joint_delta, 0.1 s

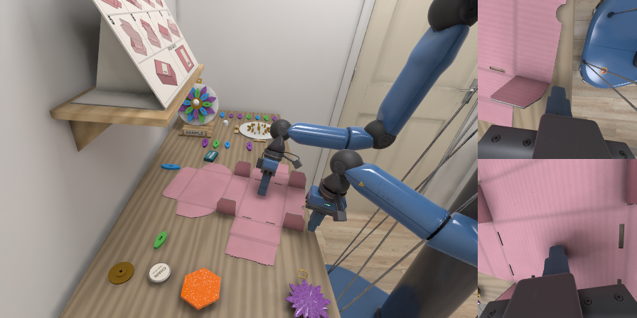R joints -6 4 89 21 -83 8, 483 -89 16, 13 38 -92, -2 -92 -38, 0. L joints -38 -14 114 -5 -93 -55, 321 53 37, 15 0 -99, -99 4 -15, 0. Torso joints 717. Base. Camera 466 616 576, 13 -84 -53, -98 -20 7

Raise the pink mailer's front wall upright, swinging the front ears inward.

R495501470496522497501 L517523490507483483500 T499 B500500500
